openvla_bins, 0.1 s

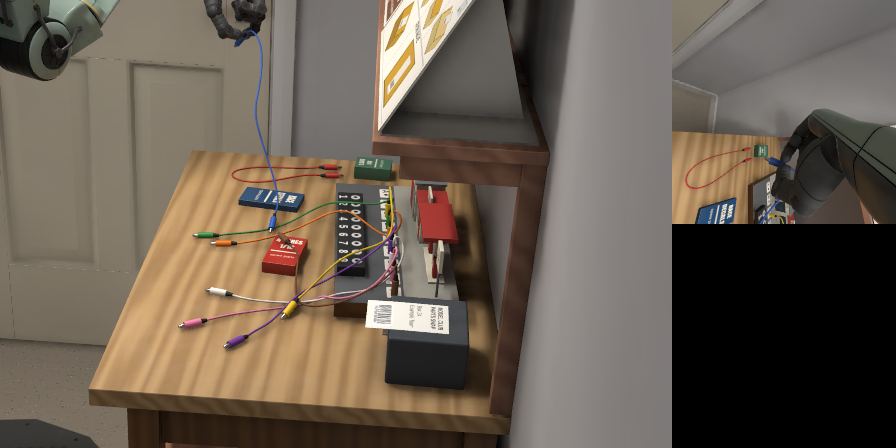R -165 -342 2070, 32 95 2, 74 -26 62, 0, tips 23 41 129, 25 65 131, 8 53 79, -14 50 70. Camera 866, 5 -90 -44

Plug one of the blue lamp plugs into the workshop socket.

128 128 128 128 128 128 0 128 128 128 128 128 128 128 128 128 128 128 128
